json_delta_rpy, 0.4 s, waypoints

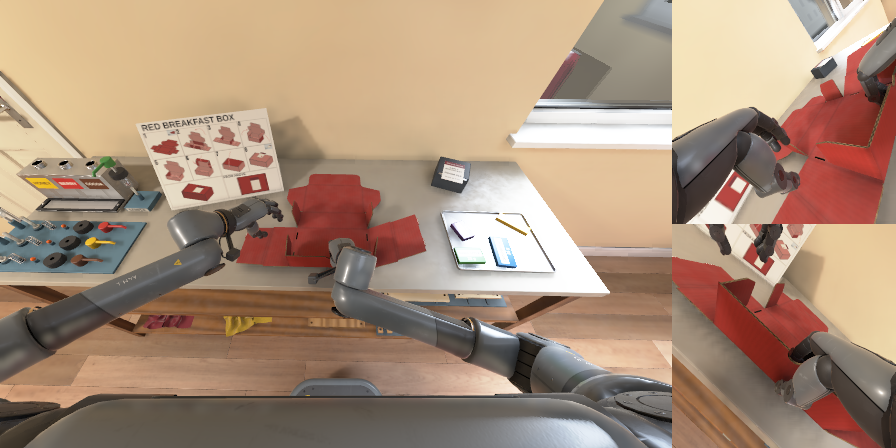R 453 -4 56, 2 2 -100, 99 15 2, 0, tips 17 40 122, 24 55 123, 6 52 124, -13 52 120. L 540 188 133, 29 -19 -94, -76 55 -35, 43, tips 16 -17 123, 26 -76 125, 6 -76 125, -15 -76 121. Base. Head 0 52. Camera 124 0 669, 62 0 -79, 0 -100 0

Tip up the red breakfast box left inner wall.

{"right": {"position": {"x": 0.3, "y": 0.5, "z": 2.7}, "rotation": {"roll": 0.0, "pitch": 0.6, "yaw": -0.1}, "thumb": {"thumb_x": 4.4, "thumb_y": 26.6, "thumb_z": -12.7}, "index": {"index_x": -1.7, "index_y": -18.8, "index_z": -9.6}, "middle": {"middle_x": 0.0, "middle_y": -13.2, "middle_z": -7.5}, "ring": {"ring_x": -0.1, "ring_y": -0.1, "ring_z": 0.0}}, "left": {"position": {"x": -60.1, "y": 59.1, "z": -24.1}, "rotation": {"roll": -5.8, "pitch": -7.6, "yaw": 8.0}, "grip": 0.54, "thumb": {"thumb_x": 0.0, "thumb_y": 3.6, "thumb_z": 0.0}, "index": {"index_x": 0.2, "index_y": -3.6, "index_z": 0.0}, "middle": {"middle_x": 0.0, "middle_y": -3.9, "middle_z": 0.0}, "ring": {"ring_x": -0.2, "ring_y": -3.9, "ring_z": 0.0}}}
